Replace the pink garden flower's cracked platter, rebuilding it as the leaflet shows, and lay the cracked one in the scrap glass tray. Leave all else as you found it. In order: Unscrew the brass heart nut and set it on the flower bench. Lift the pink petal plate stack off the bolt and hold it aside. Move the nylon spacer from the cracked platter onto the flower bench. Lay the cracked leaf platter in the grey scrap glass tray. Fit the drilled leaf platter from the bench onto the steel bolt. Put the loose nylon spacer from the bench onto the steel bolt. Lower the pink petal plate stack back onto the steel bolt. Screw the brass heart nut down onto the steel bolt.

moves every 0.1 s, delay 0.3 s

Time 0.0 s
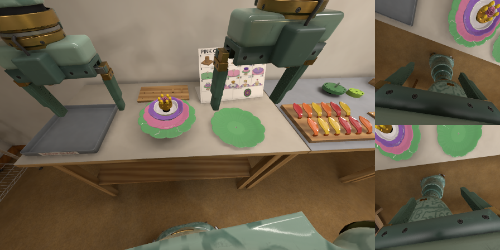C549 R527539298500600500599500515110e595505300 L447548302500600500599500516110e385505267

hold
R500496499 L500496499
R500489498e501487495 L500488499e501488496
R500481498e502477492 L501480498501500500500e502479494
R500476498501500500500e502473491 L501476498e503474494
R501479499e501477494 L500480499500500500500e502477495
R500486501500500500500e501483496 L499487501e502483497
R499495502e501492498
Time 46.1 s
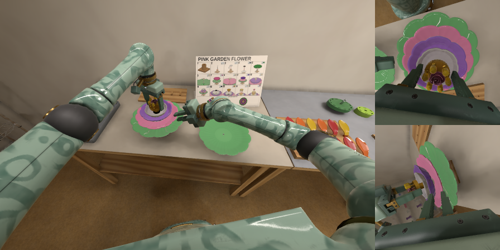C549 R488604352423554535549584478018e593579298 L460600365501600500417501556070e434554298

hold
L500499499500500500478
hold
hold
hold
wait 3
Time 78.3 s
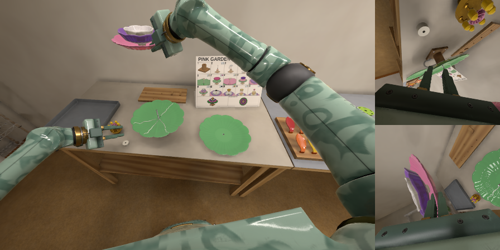C549 R468543384438552558538585464004e560541319 L426610337566550557488433573024e375581235

L506479497525508513500
L505482498520507511500
L503488498514505507500
L502493499508502504500
hold
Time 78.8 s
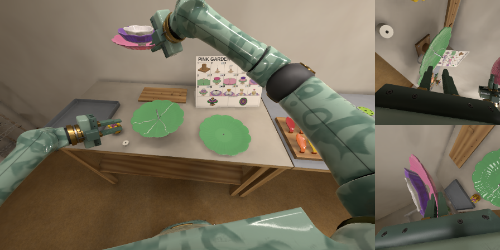C549 R468543384438552558538585464004e560541319 L430598336568536564518407533024e377585231

L501498499501500500500
hold
hold
hold
hold
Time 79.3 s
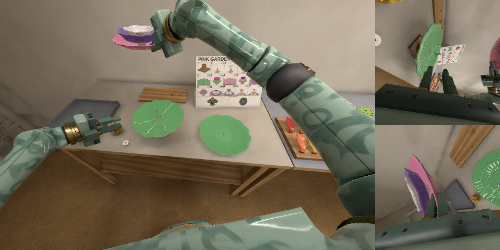C549 R468543384438552558538585464004e560541319 L430596336568533565524406523024e377586231

hold
L501503499
L501509500500501500500
L501517501
L502524502500502500500
L503530504
L505532506501502500500
L509529508
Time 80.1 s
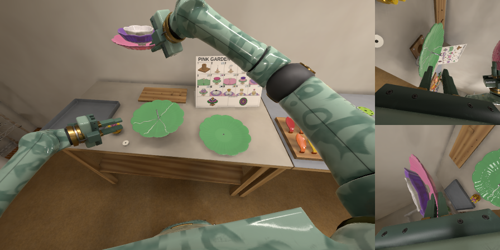C549 R468543384438552558538585464004e560541319 L430600337569533565524406523024e379588231

L513524511
L515516513500500500500
L516510513
L516507512
L515505512
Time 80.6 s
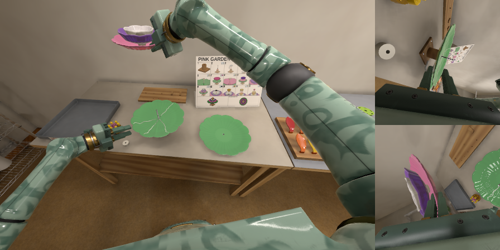C549 R468543384438552558538585464004e560541319 L435616341571532563524405522024e389597236

L512504510
L509503507
hold
hold
L500499499
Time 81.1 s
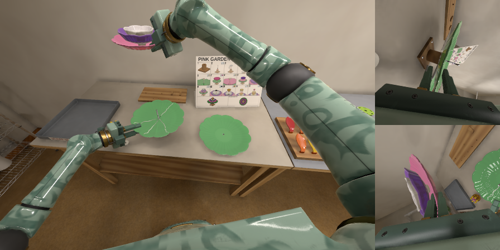C549 R468543384438552558538585464004e560541318 L442619348571532563524405522024e394599242

L500499499500500500476
hold
hold
hold
hold
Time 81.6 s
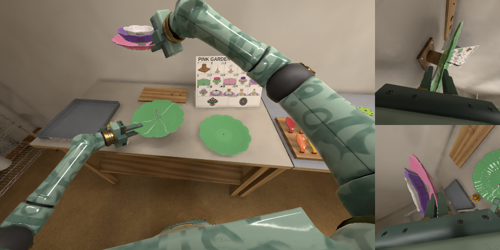C549 R468543384438552558538585464004e560541318 L443620348571532563524405522007e395599243

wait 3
L500497499
hold
hold
L500493499
L500489499
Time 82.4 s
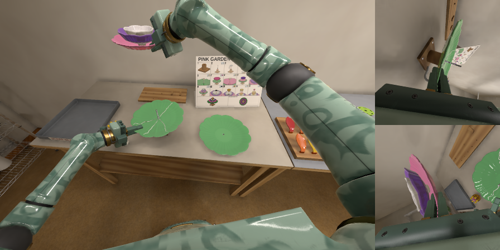C549 R468543384438552558538585464004e560541318 L443620348571534562525406522003e394599243

L500483499
L501480498e498499499
L501477498e498498500
L501476498
L500476499
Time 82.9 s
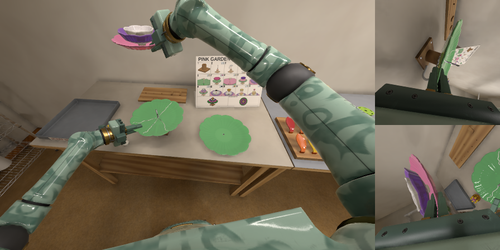C549 R468543384438552558538585464004e560541318 L442617348570535562526406523003e392597243

L501478498
L501479498
L501479498
L498481498502499498500
L493485496502498498500
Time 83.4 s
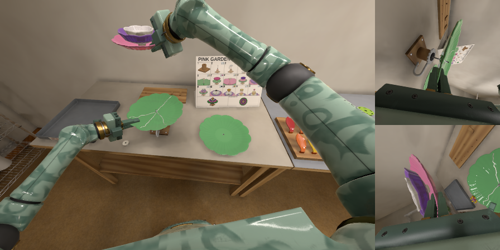C549 R468543384438552558538585464004e560541318 L442607348570535562526406523003e389594244

L483490493502494498500
L472496489501489498500
L462502486501485499500
L456505485502483499500
L453508486502482499500e494500464
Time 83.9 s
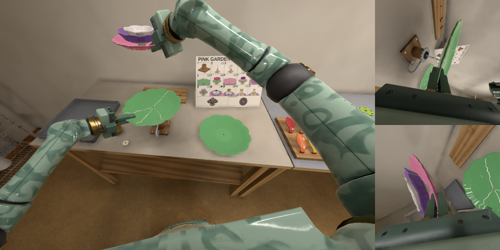C549 R468544384438552558538585464004e560541318 L437600347566534567524406525003e383591239

L452509489501482499500
L451509493501482499500
L450508496502481499500
L450509500502480499500e515516486
L450509503502480499500e520521493
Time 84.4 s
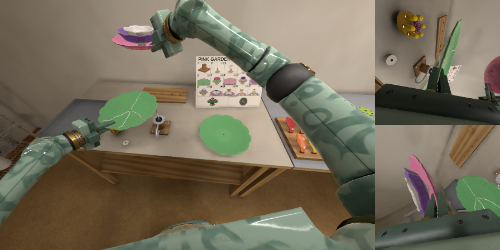C549 R468543384438552558538585464004e561541318 L413605341540535585515406531003e379589222

L450509507502480499500e523522502
L451509511503481499500e524521510
L452509514503481500500e525520519
L453508516503481500500
L454507520502481500500
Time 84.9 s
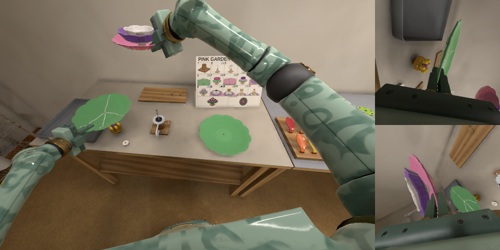C549 R468543384438552558538585464004e561541318 L389610342510535593504406535003e387597219

L457507523502482500500
L461507523502484500500
L467506521503486501500
L477502515503490501500
L487500509502495501500
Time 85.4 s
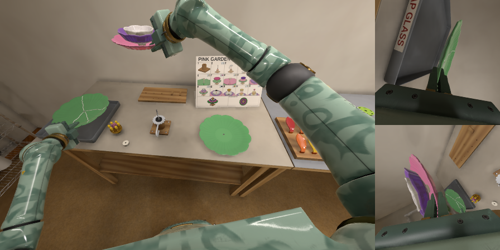C549 R468543384438552558538585464004e561541318 L363616352476535591491406534003e401605235

L495498504502498501500
R501496498 L500497501
hold
hold
L501496499503500501500
